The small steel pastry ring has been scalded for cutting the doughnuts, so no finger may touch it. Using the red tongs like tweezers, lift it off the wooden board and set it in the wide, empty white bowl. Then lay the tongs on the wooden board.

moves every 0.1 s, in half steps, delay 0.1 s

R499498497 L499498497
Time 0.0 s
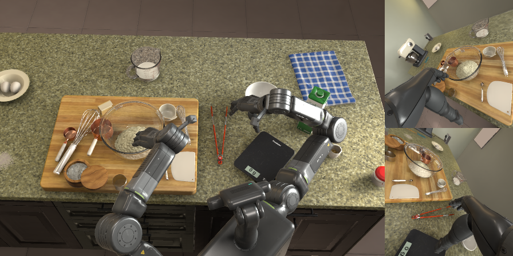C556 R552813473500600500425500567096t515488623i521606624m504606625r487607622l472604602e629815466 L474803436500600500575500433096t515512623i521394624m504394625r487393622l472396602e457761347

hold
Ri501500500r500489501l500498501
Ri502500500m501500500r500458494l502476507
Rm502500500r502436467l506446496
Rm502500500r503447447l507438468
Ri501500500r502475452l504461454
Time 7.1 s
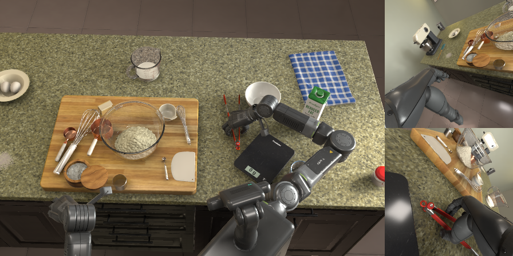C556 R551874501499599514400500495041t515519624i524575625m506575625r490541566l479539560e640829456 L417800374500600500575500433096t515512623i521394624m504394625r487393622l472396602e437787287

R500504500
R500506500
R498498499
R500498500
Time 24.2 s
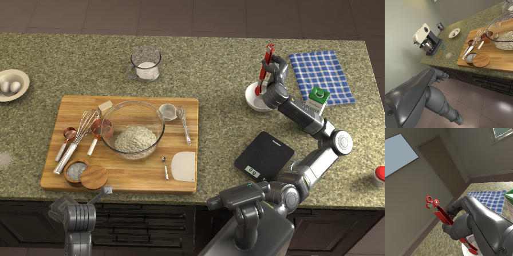C556 R577802537454533582587500549012t516533623i523560625m506560624r490543556l478542551e637830459 L417800374500600500575500433096t515512623i521394624m504394625r487393622l472396602e437787287

Rt502522492
hold
hold
hold
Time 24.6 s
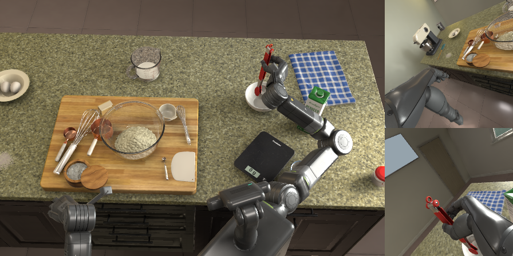C556 R577802537454533582587500549012t515533624i523560625m506560624r490543556l478542551e637829459 L417800374500600500575500433096t515512623i521394624m504394625r487393622l472396602e437787287

hold
hold
hold
hold
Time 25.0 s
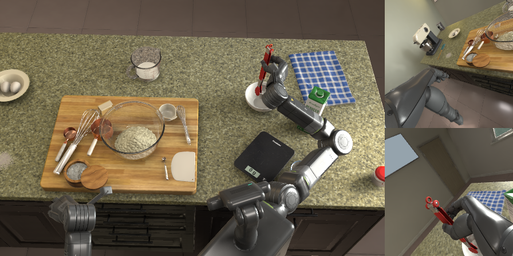C556 R577802537454533582587500549012t515533624i523560625m505560624r490543556l478542551e637829459 L417800374500600500575500433096t515512623i521394624m504394625r487393622l472396602e437787287

hold
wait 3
R504504502
R510514507
R516534512
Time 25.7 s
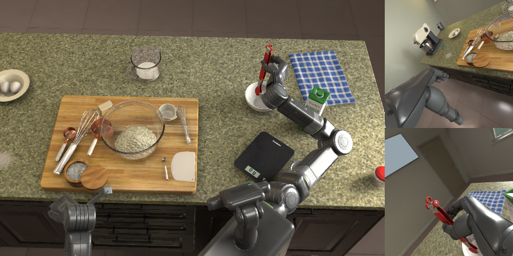C556 R577803537454533582587500549012t515533624i523560625m505560624r490543556l478542551e637829459 L417800374500600500575500433096t515512623i521394624m504394625r487393622l472396602e437787287

R518550513
R513558510
R505554504
R500542500
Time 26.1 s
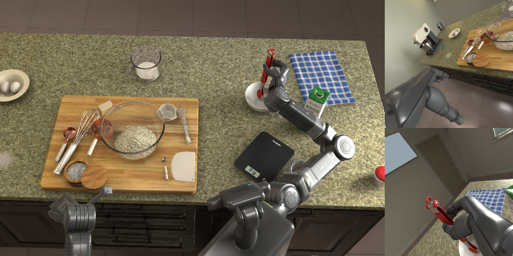C556 R580812540454533582587500549012t515533624i523560625m505560624r490543556l478542551e640834455 L417800374500600500575500433096t515512623i521394624m504394625r487393622l472396602e437787287

R497526496
R499518497
R498514499
R498514499
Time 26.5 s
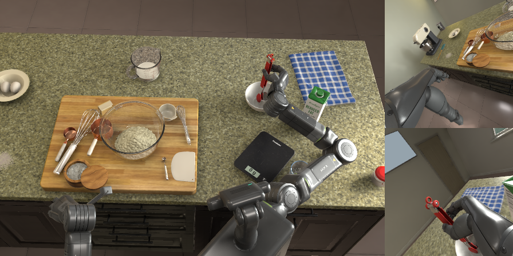C556 R580818540454533582587500549012t515533624i523560625m505560624r490543556l478542551e642836453 L417800374500600500575500433096t515512623i521394624m504394625r487393622l472396602e437787287

R498510499
R498506499
hold
hold
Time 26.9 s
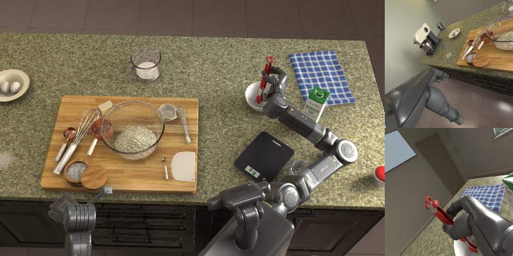C556 R580821540454533582587500549012t515533624i523559625m505560624r490543556l478542551e642836452 L417800374500600500575500433096t515512623i521394624m504394625r487393622l472396602e437787287

Rt502522492
hold
hold
hold
hold
